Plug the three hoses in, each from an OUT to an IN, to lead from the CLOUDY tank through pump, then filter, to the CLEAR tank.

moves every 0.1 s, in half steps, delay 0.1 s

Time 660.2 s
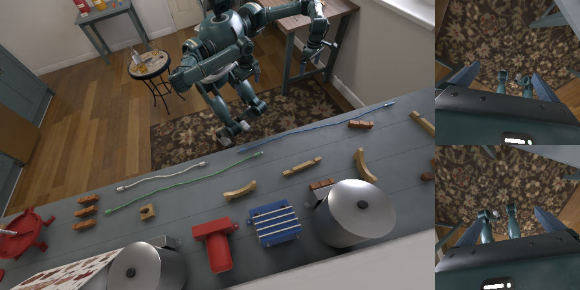C555 R506668446500600500424500435110e436625423 L588678479500600499424500435110e599633553

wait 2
B501496497
B502492494
B504488491
B505485489
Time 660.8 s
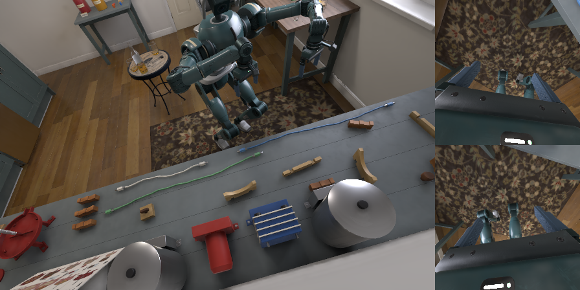C555 R504668444500600500424500435110e434625423 L586678476500600499423500436110e598633551

B506481487
B506478484
B507475482
B508472479
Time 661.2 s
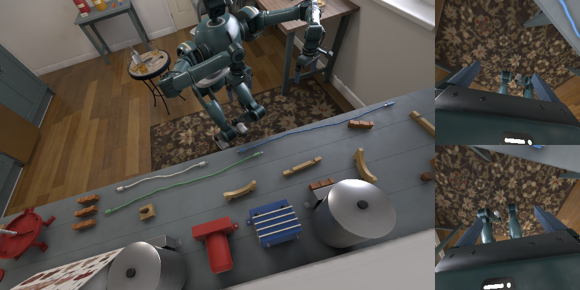C555 R495668436500600500421500439110e425625418 L579678464500600499421500439110e594633540

B510469477
B510466475
B510464474
B511463473
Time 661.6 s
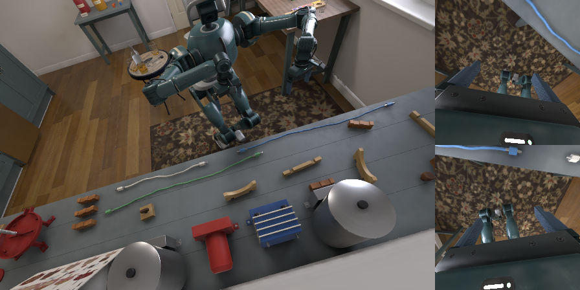C555 R480668423500600500417500444110e410625410 L566679446500600499417500444110e586633521

B511462472
B512460471
B511460470
B511460470
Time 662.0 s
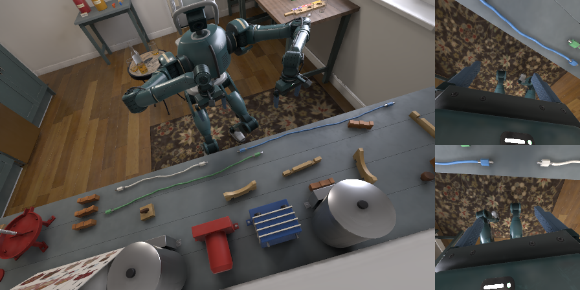C555 R460668409500600500413500451110e389625402 L547678425500600499413500451110e575633498

B511459470
B512460471
B512460471
B511462472
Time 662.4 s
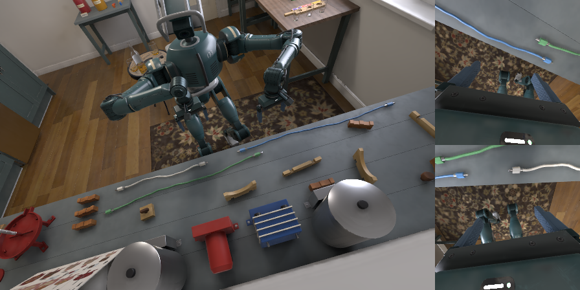C555 R439668396500600500409500459110e367625395 L527678404500600499409500459110e560633475

B511463473
B510465474
B510468476
B509470478
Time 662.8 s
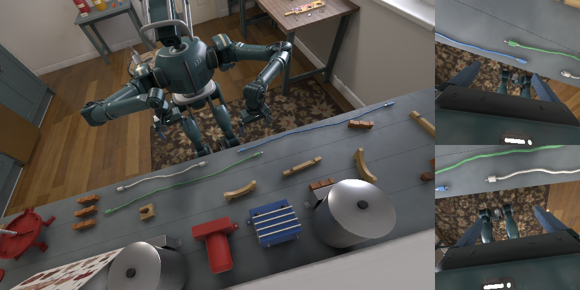C555 R418668386500600500406500466110e347625390 L507678387500600499406500467110e545633454

B508473481
B507476483
B506479484
B505482487
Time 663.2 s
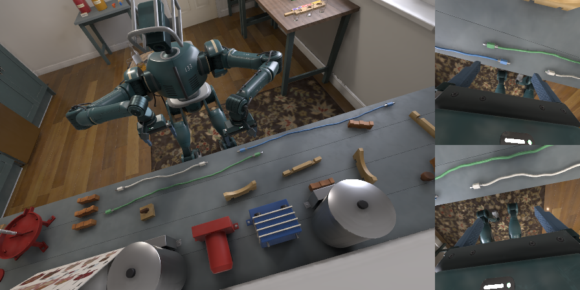C555 R403668380500600500404500472110e331625388 L491678376500600499404500472110e533633440

B504486490
B503489492
B502493495
hold
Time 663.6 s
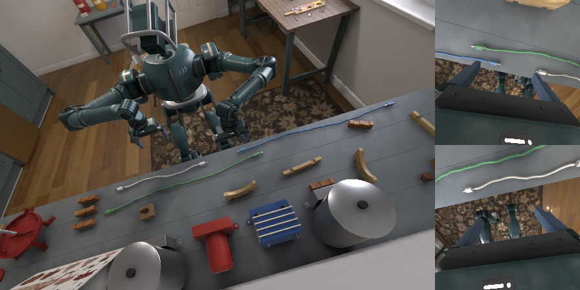C555 R395668377500600500403500474110e322625387 L483678370500600499403500475110e526633433

hold
hold
hold
hold
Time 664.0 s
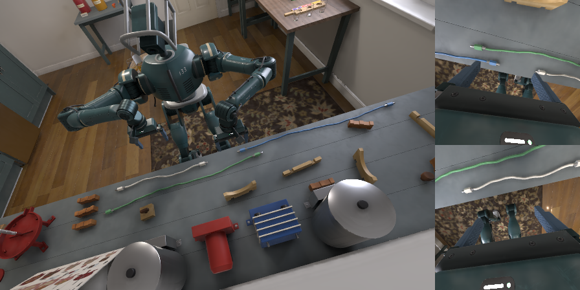C555 R395668377500600500403500474110e321625387 L483678370500600499403500475110e525633432

R488504494498510501495 L487502500499490498495
R475510487495520504489 L474506500496480495489
R463516481491528505500 L463508498495472491500
R457518477489534506493 L459508499494468489492
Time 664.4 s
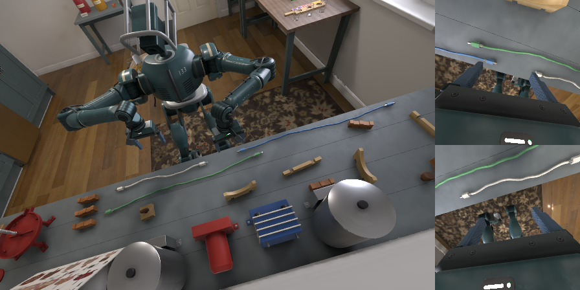C555 R391669375499600498401498483099e320625388 L480679370502600498406502466099e524633431

R453518475491536505500 L454510500494466489500
R453518475492536506493 L453510498495464491493
R454520477491536507500 L456510499494464492500
R454518477489536506493 L454510500494464492493
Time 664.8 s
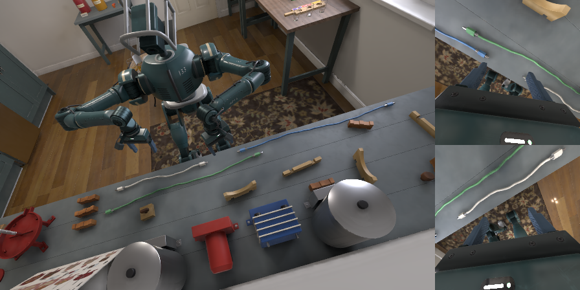C555 R382673370493599492401494509085e314627391 L470681370510599496418506443085e519632426

R453518478489536506500 L454508500494466489500
R453518478491536507493 L454508500494466489493e458486472
R456518479492536506500 L456510501495466491500
R454518477491536505494 L456510501494464492493
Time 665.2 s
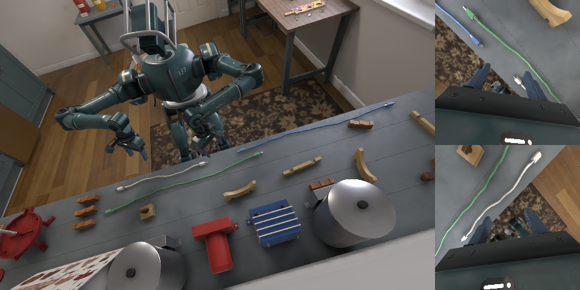C555 R372677365486598488407491536071e309629394 L461683370519598495435508424071e511630420

R454518477489536506500e483504513 L454510500495464491500
R453518478491534507493 L454510500494464489494
R453516478489534506500 L454510500494466489500
R454518480489536506493 L456510501493466491493
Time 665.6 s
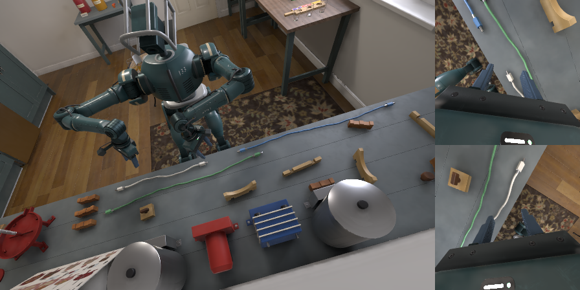C555 R362681361478597486420491559058e305631396 L451685370527596497458509410058e500629414

R454518480489536506500 L454508503494466492500
R456518479492536506493 L454508503494464492493
R453518478492536506500 L453510501495464491500e438490485
R454518480489536506493 L454510500494466489493e431476490
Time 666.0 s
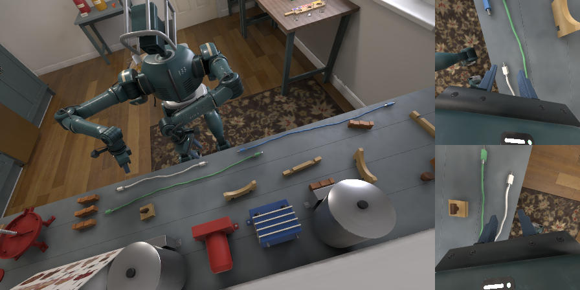C555 R353684356471595486438493579044e303633398 L441687371533594501483507402044e489630409

R454518480489536506500 L453508501494466489500e433484491
R454516480489534506495 L454508503493466491495e437492493
R458516482492532506500 L458510502494468492500e442502494
R462516484492530506497 L461506502495470494497e445506494
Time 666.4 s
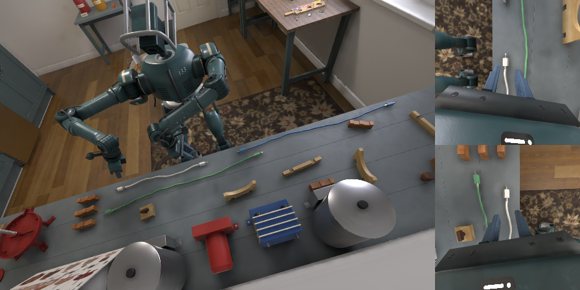C555 R343688352463592487461497592032e301635400 L432689371539592506508503400032e475627407

R469512486494524505500 L470506500496478495500
R478508492494516502500 L478504502496484495500
R489504496497508502500 L488502501
R496502498498504501500 L494500499500496500500
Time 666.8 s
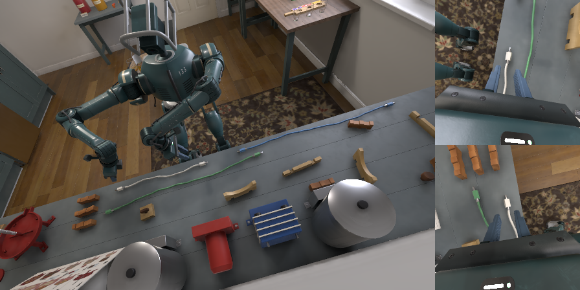C555 R337690350459591490475500597029e300637400 L426690371541591510523500403029e466628407

hold
hold
hold
R488526494 L517526502
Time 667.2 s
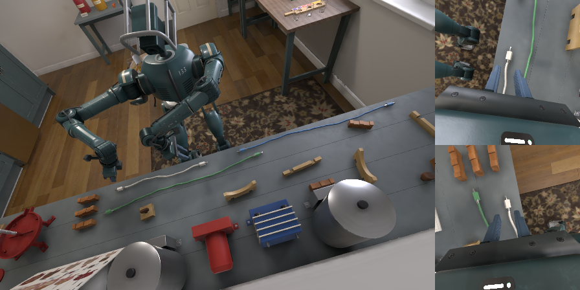C555 R337690350459591490477500597029e300637400 L426690371541591510524500403029e465629407

R474554490 L534554504
R462582487 L550578506
R461590485e492522506 L553586507
R466588488e495516504 L545584506
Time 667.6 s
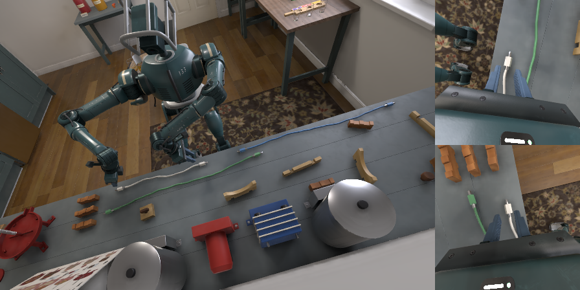C555 R332703347459591490477500597029e299640401 L433702372541591510524500403029e471633406

R478576492 L529576505e519532498
R489558496 L512558503e503526498
R496544498 L506544501e495522496
R500524500 L500524500
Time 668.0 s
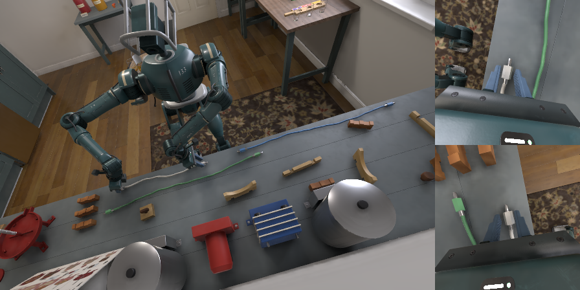C555 R327717346459591490477500597029e299643401 L438717373541591510524500403029e475640405

hold
L499500498
R500500500500500500471 L499500498500500500471
hold
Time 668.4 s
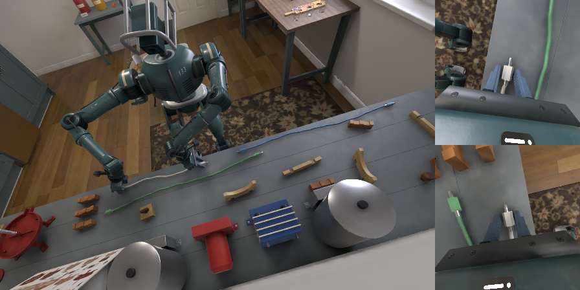C555 R327719346459591490477500597028e299644400 L438719373541591510524500403029e475642405

hold
hold
hold
hold
R506472501500498500500 L500470500500502500500
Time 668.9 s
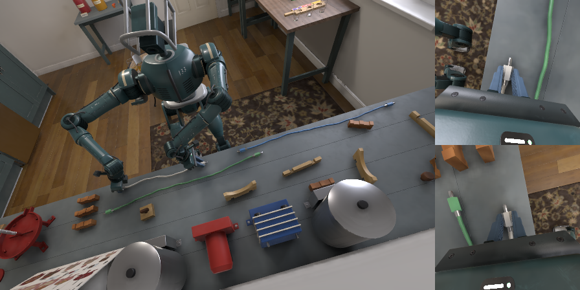C555 R327719346459591490477500597019e299644400 L438719373541591510524500403019e475642405

R517442502500494500500 L504442499500506500500
R541420504500482500500 L518428501500518500500
R559420505500470500500 L534432502500528500500
R572422505502462499500 L544436501500536500500
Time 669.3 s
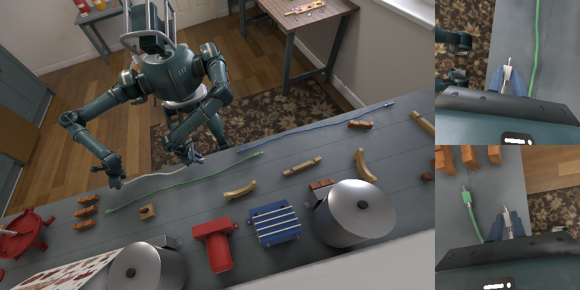C555 R333707346460590486468500595019e299641401 L441708373542591506515500401019e478636406

R576424504502460499500 L546440500500538500500e551446524
R580430502500462500500 L543448500500538500500
R581434500500462500500 L540452497502538499500
R584438498500462500500 L538458493501538502500
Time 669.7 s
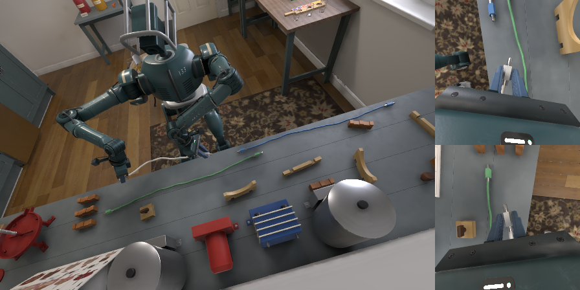C555 R349692347465590475443500582019e302636398 L450696373542591494488499401019e489625410

R588440496500462500500 L538462491501538502500
R592444495502462499500 L537468489500536500500
R592446492502462499500 L535472486500536500500
R595448489500460500500e555466473 L535476483500538500500
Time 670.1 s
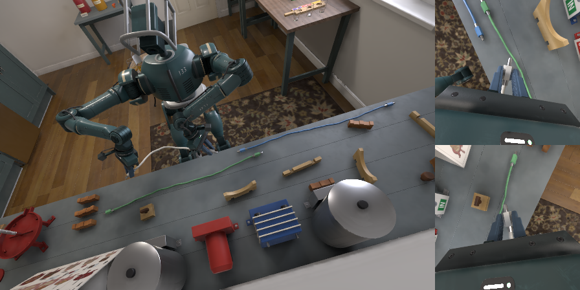C555 R367679346473591467422500563019e311630392 L458688371539591484461500408019e499621416

R596452487500462500500e559466475 L534480482500538500500
R597454485499462498500e563468477 L533482480500538500500
R601456483499462498500 L532486476500538500500
R603456483499462498500 L530488474500538500500
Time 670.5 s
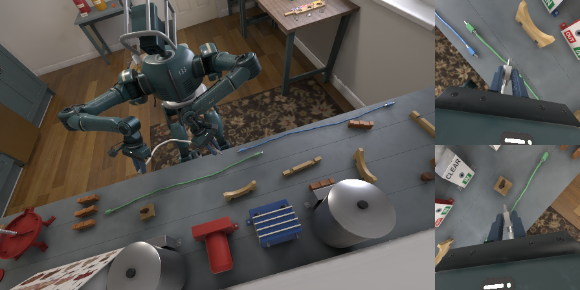C555 R387670343483591461408500539019e323623387 L465684367533591473437500422019e507619421

R605458479500460500500 L531490471500538500500
R606460477500460500500 L530494470500538500500e530504522
R606460477502462499500 L528496468500538500500e526504520
R606460474500462500500 L527496466500536500500
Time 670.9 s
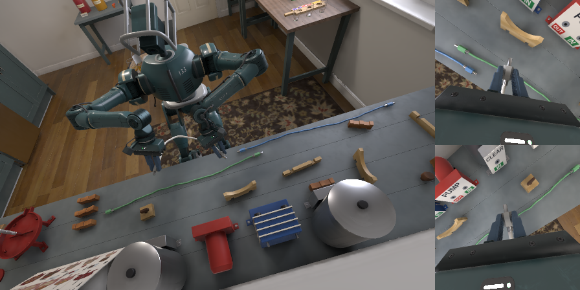C555 R410661339495591458401499511019e339619382 L471682360525591465418500442019e514620426

R605462472499464498500 L526496465500536500500
R599466474499466498500 L523498464500534500500
R590470476499468498500 L521500468500532500500
R569476482500476500500 L517500477498524501500
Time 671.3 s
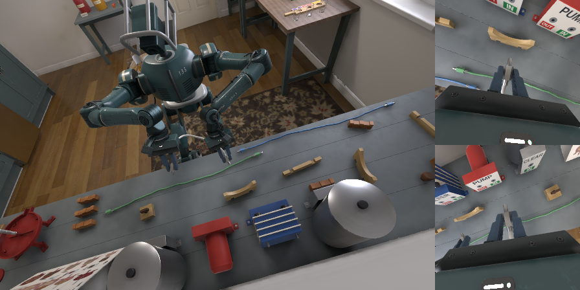C555 R431653333506591459401500485019e356617381 L477681353515591461407501464019e519623429

R549484488500484500500 L512498483498518501500
R525490493499490498500
R508496497499496498500 L500500497
hold
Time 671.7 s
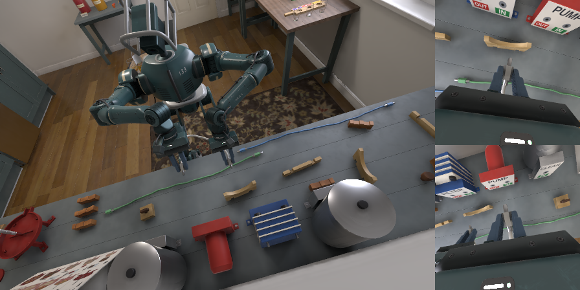C555 R440650331511591459403500475019e367617382 L479681350511590459403500475019e521625431

hold
B501501500
B507505499
B519513498
B531521497
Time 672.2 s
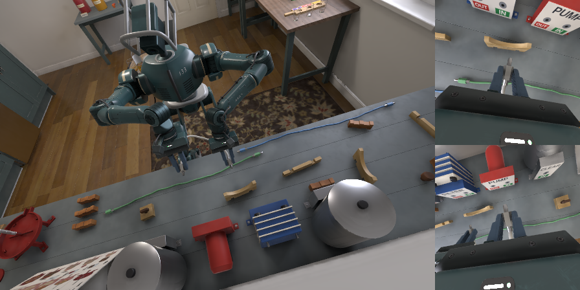C555 R440650330511590459403500475019e367617381 L479681350511590459403500474019e522625430

B539527497
B540528496
B536525496
B526517497
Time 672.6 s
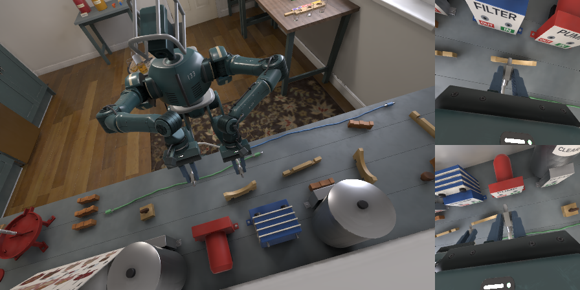C555 R452650318510591459403500476019e380617370 L492681337510590459403500475019e534625417

B512508499
hold
hold
hold
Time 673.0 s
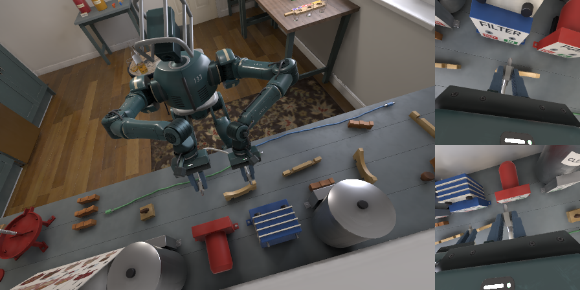C555 R458650313510591459403500476019e386617365 L497681331510591459403500476019e541625411

R502502499
hold
hold
L505504474
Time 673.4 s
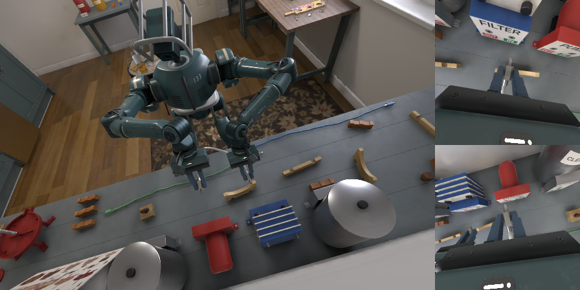C555 R457650313510591459403500476019e385617365 L497681332510590459403500476019e540625411

L512510447
L516526429
L515542431
L509558450
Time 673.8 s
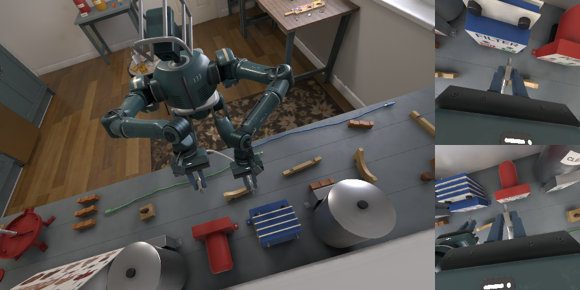C555 R457650313510591459403500476019e385617365 L499685321510591459403500476019e537628407

L505570471e484532479
L503576488e490528487
L502572496
L502560499
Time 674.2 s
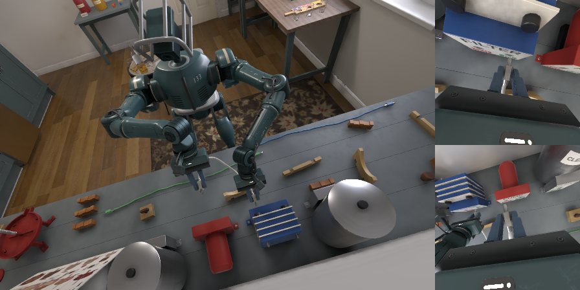C555 R457650313510591459403500476019e385617365 L501699315510591459403500476019e532634402

L502542499
L500524497
L500508497
L500500497
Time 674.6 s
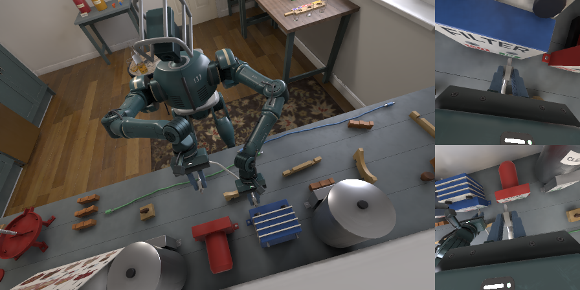C555 R458650313510590459403500477019e385617365 L501707315510591459403500476019e532639401

L500498497
hold
hold
hold
L502500496
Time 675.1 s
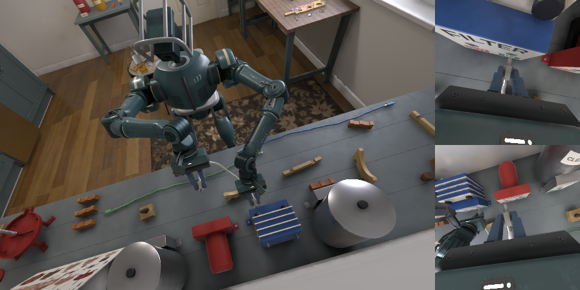C555 R458650313510590459403500476019e385617365 L501707314510591459403500476019e532640400

L502498493
L501498492
L501498492
L501500489
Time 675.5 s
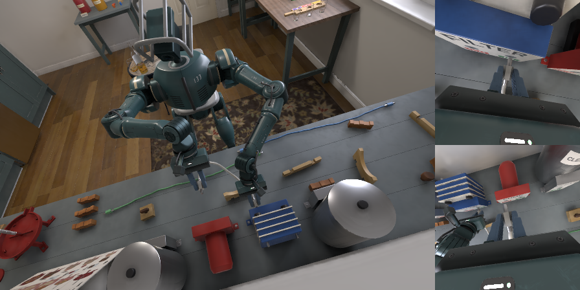C555 R457650313510590459403500477019e385617365 L501707313510591459403500476019e531640400

L503500488
L503500485
L503500485
hold
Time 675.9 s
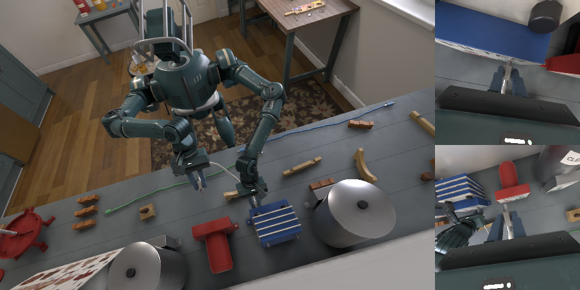C555 R458650313510590459403500476019e385617365 L501707311510591459403500476019e529641399

L503500490
hold
hold
L503500488
L504500479
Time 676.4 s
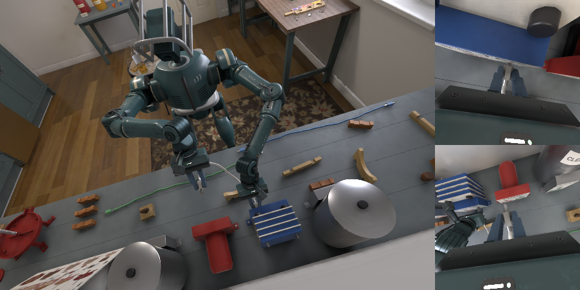C555 R457650313510590459403500476019e385617365 L502707310510591460403500476019e529641398

L506500472496502498500
L508500468493502498500
L509500465492502499500
L509500465490500500500
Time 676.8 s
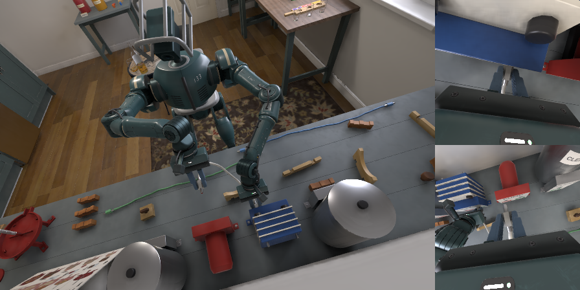C555 R457650314510590458403500476019e385617365 L502707309510591460403501476019e527642397

hold
L509500465
hold
hold
L504500479492500499500
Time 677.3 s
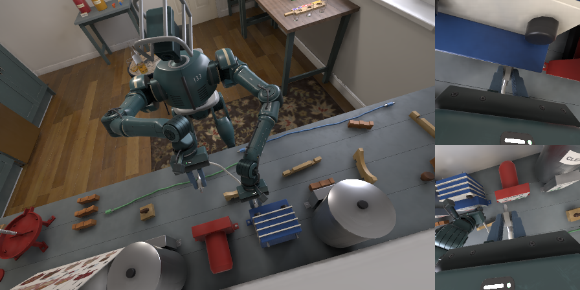C555 R457649314510590458403500476019e385617365 L502707309510591461403501476019e527642397

L501500494494500499500
L498500501
L498500504e508488507
L496498505498502501500e504492502
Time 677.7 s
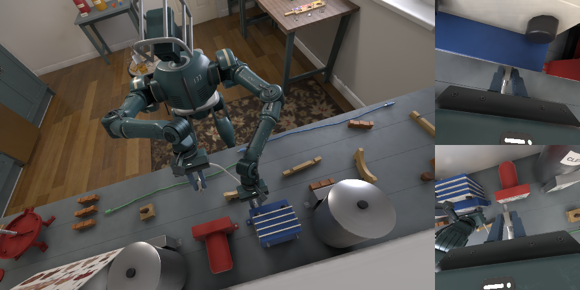C555 R457650313510591459403500477019e385617365 L502707309511591459403500476019e528642397

hold
hold
hold
L498498501500500500500
hold
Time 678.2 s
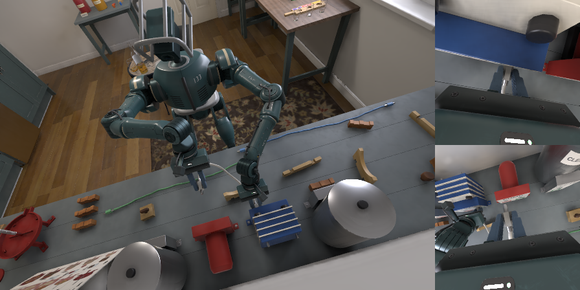C555 R458650313510591459403500477019e385617365 L502707309510590458403500476019e528641398

L500498503
hold
L500498500
hold
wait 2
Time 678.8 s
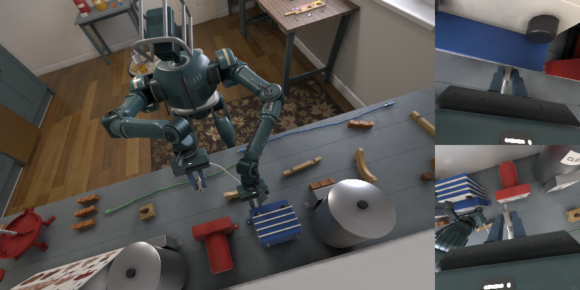C555 R458650313510590459403500477019e385617365 L502707309510590459403500476019e528641398

L500500500500500500510
hold
hold
hold
hold
